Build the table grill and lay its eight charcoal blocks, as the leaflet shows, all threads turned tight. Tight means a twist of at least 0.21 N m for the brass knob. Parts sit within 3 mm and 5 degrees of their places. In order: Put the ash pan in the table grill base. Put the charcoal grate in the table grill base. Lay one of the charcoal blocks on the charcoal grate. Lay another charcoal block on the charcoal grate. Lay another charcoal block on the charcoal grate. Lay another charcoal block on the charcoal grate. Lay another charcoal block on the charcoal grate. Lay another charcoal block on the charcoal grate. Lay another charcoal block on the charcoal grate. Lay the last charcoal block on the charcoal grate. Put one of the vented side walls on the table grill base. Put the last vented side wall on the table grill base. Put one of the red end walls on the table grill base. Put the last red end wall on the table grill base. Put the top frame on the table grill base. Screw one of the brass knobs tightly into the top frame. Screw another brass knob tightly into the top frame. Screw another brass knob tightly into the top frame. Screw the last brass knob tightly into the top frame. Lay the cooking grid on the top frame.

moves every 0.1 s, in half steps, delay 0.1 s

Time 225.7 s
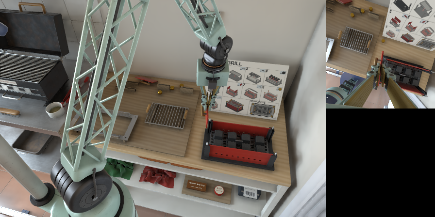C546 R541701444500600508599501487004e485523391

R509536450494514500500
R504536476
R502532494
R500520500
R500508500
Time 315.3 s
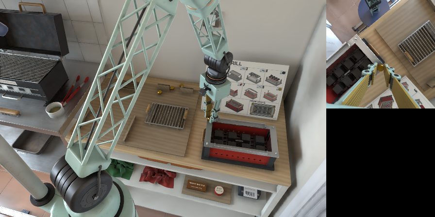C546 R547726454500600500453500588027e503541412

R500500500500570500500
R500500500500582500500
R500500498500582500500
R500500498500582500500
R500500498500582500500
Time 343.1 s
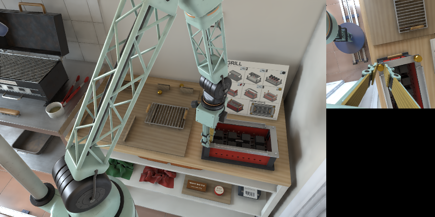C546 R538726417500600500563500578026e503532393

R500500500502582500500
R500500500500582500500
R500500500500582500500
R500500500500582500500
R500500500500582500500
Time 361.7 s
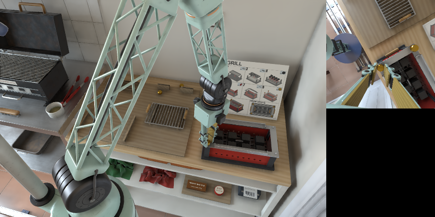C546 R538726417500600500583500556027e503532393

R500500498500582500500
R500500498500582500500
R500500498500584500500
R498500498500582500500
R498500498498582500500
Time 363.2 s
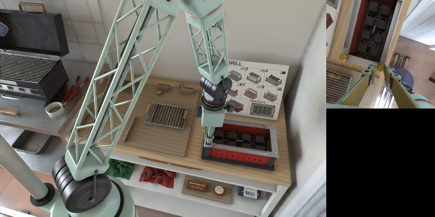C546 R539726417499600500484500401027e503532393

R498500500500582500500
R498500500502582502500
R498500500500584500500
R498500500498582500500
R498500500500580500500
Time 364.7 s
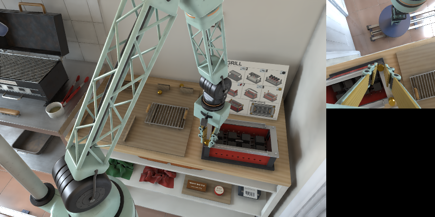C546 R538726417500600500423500564027e503532393

hold
R500500500500478500500
R500500500500446500500
R500500500500422500500
R500500500500416500500
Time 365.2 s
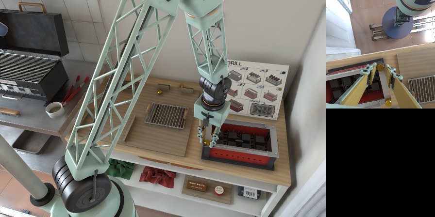C546 R538726417500600500413500549035e503532393

R500500500500418500500
R500500500500418500500
R500500500500416500500
R500500500500418500500
R500500500500418500500
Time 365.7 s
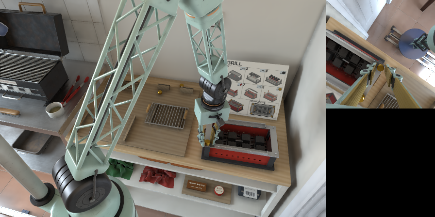C546 R538726417500600500404500473035e503532393

R500500500500418500500
R500500500500418500500
R500500500500418500500
R500500500500418500500
R500500500500418500500
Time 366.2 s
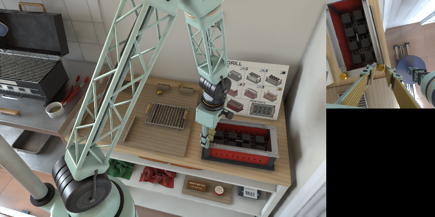C546 R538726417500600500450500413035e503532393

R500500500500418500500
R500500500500418500500
R500500500500418500500
R500500500498418500500
R500500500498418500500
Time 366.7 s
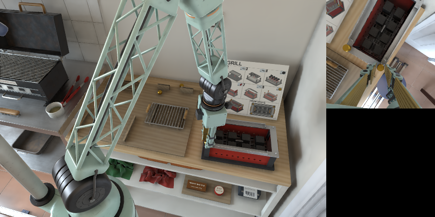C546 R538726417500600500524500403035e503532393

R500500502500418500500
R500500500500416500500
R500500500500416500500
R500498500500418500500
R500498500500418500500
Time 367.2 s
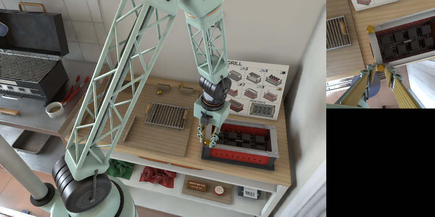C546 R538726417500600500586500448035e503532393

R500500500500418500500
R500502500500418500500
R500500500500418500500
R500500500500418500500
R500500500500418500500
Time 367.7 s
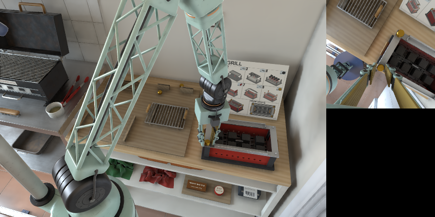C546 R538726417500600500597500522035e503532393

R500500500500418500500
R500500500500418500500
R500500500500418500500
R500500500500418500500
R500500500500418500500
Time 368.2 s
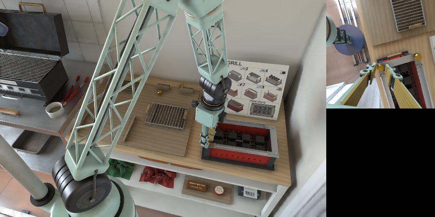C546 R538726417500600500554500584035e503532393

R500500500500418500500
R500500500500418500500
R500498500500424500500
R500500500500442500500
R500500500500462500500
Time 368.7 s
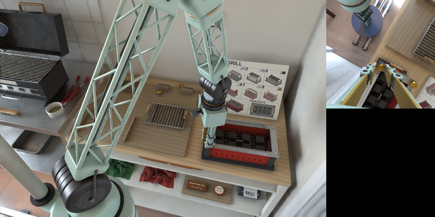C546 R538726417500600500482500598035e503532393

hold
R500500500500496500500
R500500500500500500465
hold
hold
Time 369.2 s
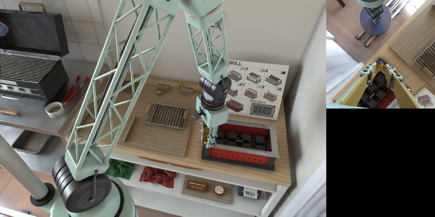C546 R538726417500600500465500594035e503532393

hold
hold
hold
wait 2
R500500500500534500500
R500500500500570500500
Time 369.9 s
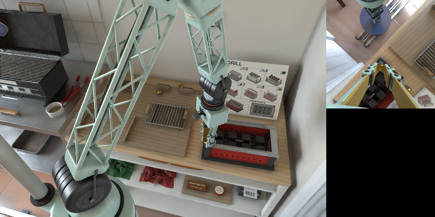C546 R538726417500600500467500595027e503532393

R500500500500584500500
R500500500500582500500
R500500500500582500500
R500500500500584500500
R500500500500584500500
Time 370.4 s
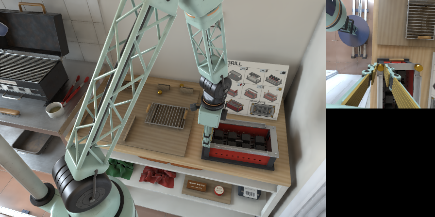C546 R538726417500600500542500591027e503532393

R500500500500582500500
R500500500500582500500
R500500500500582500500
R500500498500582500500
R500500498500582500500
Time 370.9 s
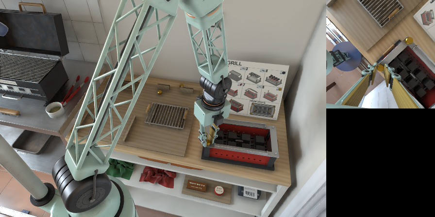C546 R538726417500600500594500535027e503532393

R500500498500582500500
R500500500500582500500
R498500500500582500500
R498500500500582500500
R498500498500582500500
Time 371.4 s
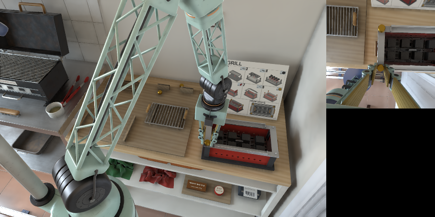C546 R539726417500600500592500460027e503532393

R498500498500584500500
R498500500500582500500
R498500500498582502500
R498500500500584502500
R498500500500584500500
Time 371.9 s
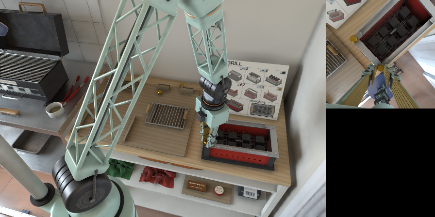C546 R539726417500600500537500407027e503532393

R498500500500582500500
R498500500500582502500
R498500500502582502500
R498500500500582500500
R498500500498582498500
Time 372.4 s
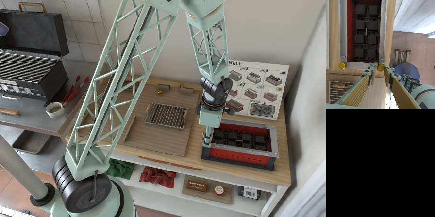C546 R539726417500600500462500408027e503532392

R498500500502582502500
R498500500504584502500
R498500500502584500500
R500500500496584500500
R500500500498582500500
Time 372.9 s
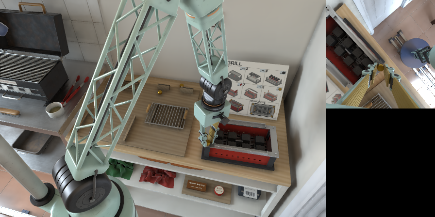C546 R538726417501600499408500461027e503532392

R498500502504582502500
R498500500504582500500
R500500500498582500500
R500500500496582500500
R500500502500570500500
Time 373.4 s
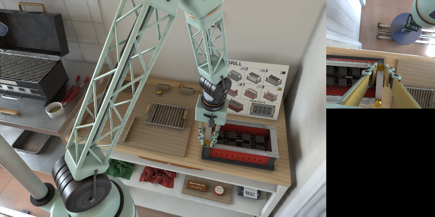C546 R538726417500600499407500537027e503532393

R498500500502550500510
R500500500500526500508
R500500500500510500500
hold
hold
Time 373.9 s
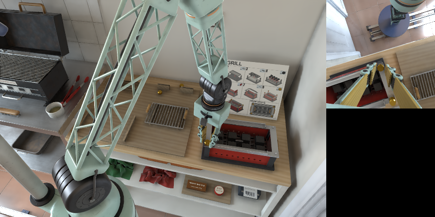C546 R538726417500600500423500564035e503532393

R500500500500478500500
R500500500500446500500
R500500500500424500500
R500500500500418500500
R500500500500418500500
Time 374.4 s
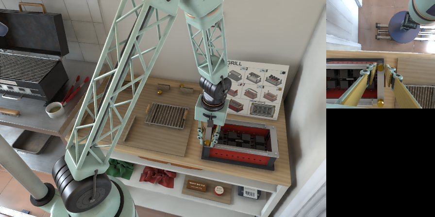C546 R538726417500600500404500528035e503532393

R500500500500420500500
R500500500500420500500
R500500500500420500500
R500500500500420500500
R500500500500420500500
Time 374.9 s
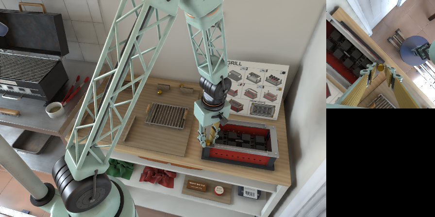C546 R538726417500600500411500455035e503532393

R500500500500418500500
R500500500500418500500
R500498500500420500500
R500498500500420500500
R500500500500420500500
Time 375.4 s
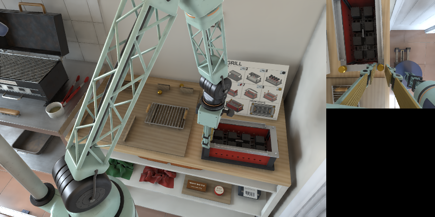C546 R538726417500600500467500406035e503532393

R500502500500420500500
R500500500500420500500
R500500500500420500500
R500500500500420500500
R500500500500418500500
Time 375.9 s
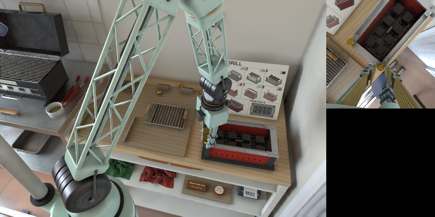C546 R538726417500600500540500408035e503532392

R500498500500418500500
R500500500500420500500
R500500500500420500500
R500500500500426500500
R500500500500444500500
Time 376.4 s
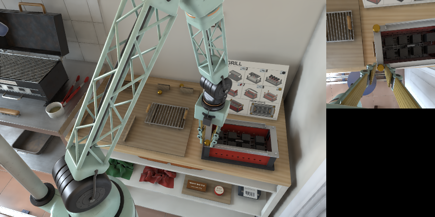C546 R538726417499600500592501461035e503532392

R500500500500464498500
R500500500500484498500
R500500500500496500500
hold
R500500500500502500486
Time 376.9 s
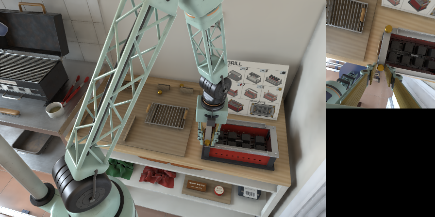C546 R538726417500600500599500483035e503532393

hold
R500500500500500500500
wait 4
R500500500500500500490
hold
hold
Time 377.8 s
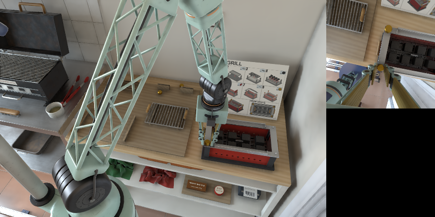C546 R538726417500600500599500483027e503532393

hold
hold
R500500500500534500500
R500500500500568500500
R500500500500580500500
R500500500500580500500
